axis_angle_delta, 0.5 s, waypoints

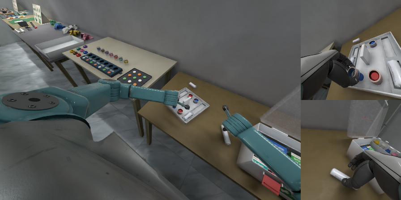R 577 -162 60, 28 14 -95, 45 -89 0, 40, tips 16 19 124, 21 75 126, 4 75 125. L 562 174 59, 15 -5 -99, -94 -33 -12, 30, tips 15 -25 124, 21 -69 125, 4 -70 125. Base. Camera 131 47 592, 50 39 -77, 62 -79 0

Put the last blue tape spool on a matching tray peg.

right position: 0.1 0.0 -3.0; rotation: 0.01 -0.01 -1.00 0.9; thumb: 0.0 -0.1 0.0; index: 0.0 -0.1 0.0; middle: 0.0 0.0 0.0
left position: 0.2 -0.2 -2.1; rotation: -0.42 0.74 -0.52 0.6; gripper: 1.5; thumb: 0.1 -1.0 -0.2; index: -0.1 0.7 -0.2; middle: 0.0 0.3 -0.1
